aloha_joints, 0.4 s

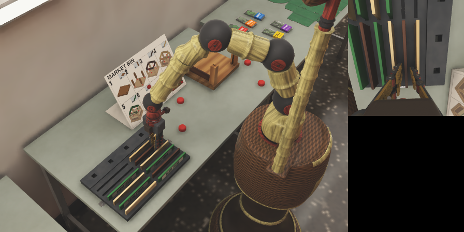R joints -24 22 40 89 0 28 -56, 522 221 867, 0 0 -100, 99 -17 0, 24. Torso joints 290. Base. Camera -118 1140 2306, 34 -57 -75, -86 -50 0
[-0.424, 0.389, 0.705, 1.559, -0.009, 0.480, -0.970, 0.18, 0.290, 0.000, 0.000, 0.000]

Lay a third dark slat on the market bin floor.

[-0.422, 0.391, 0.704, 1.558, -0.001, 0.485, -0.980, 0.00, 0.290, 0.000, 0.000, 0.000]
